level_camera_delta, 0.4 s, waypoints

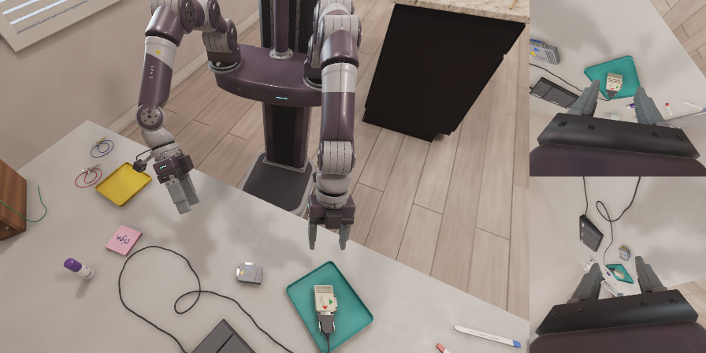R -219 581 366, 32 70 -64, 1 67 74, 59. L 119 623 275, -1 92 -39, 100 0 -2, 61. Camera 750, -4 79 61, 100 5 0

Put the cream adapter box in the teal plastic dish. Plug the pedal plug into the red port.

R500501499500501501500 L502494506501500500500
